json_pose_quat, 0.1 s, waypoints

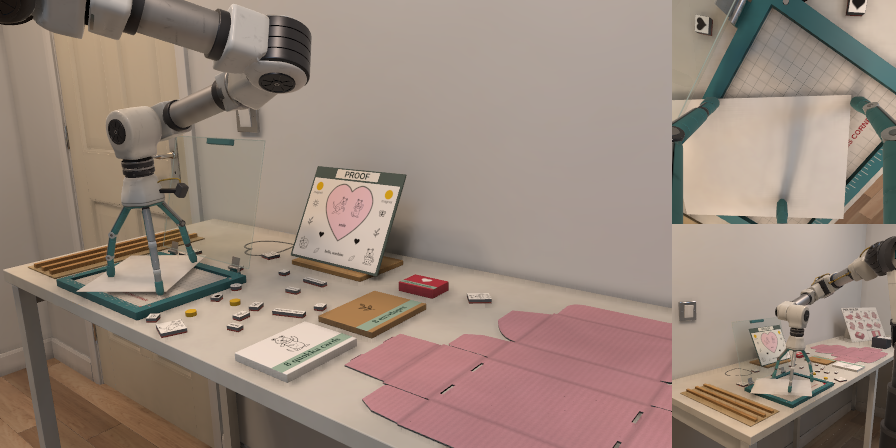R 345 -288 26, 6 -2 -100, -70 71 -6, 175, tips 0 -96 199, 85 50 199, -85 46 199. Base. Camera -866 -535 394, 97 -10 -23, -11 -99 -4
{"arm": {"position": [0.345, -0.288, 0.026], "rotation": [0.022, -0.381, 0.924, -0.022], "gripper": 0.175, "thumb": [0.000, -0.096, 0.199], "index": [0.085, 0.050, 0.199], "middle": [-0.085, 0.046, 0.199]}, "base": [0.000, 0.000, 0.000]}

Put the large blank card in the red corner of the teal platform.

{"arm": {"position": [0.346, -0.292, 0.022], "rotation": [0.016, -0.457, 0.889, -0.025], "gripper": 0.167, "index": [0.083, 0.047, 0.200], "middle": [-0.075, 0.046, 0.202]}}
